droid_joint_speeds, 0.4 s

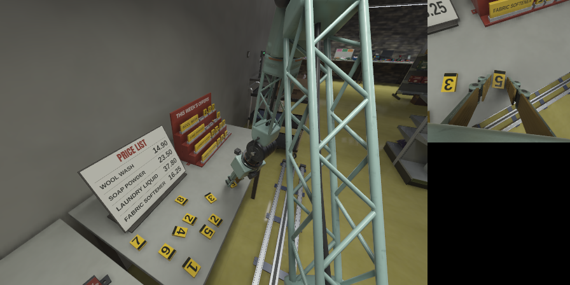R joints 24 31 141 137 19 -167, 620 -179 38, 43 5 -90, 12 -99 0, 48. Torso joints 38. Base. Head -23 32. Camera 63 175 689, 78 -33 -53, -39 -92 0

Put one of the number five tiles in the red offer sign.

[0.00, 0.03, 0.00, 0.05, 0.02, -0.06, 0.73, 0.000, 0.000, 0.000, 0.000, 0.00, 0.00]
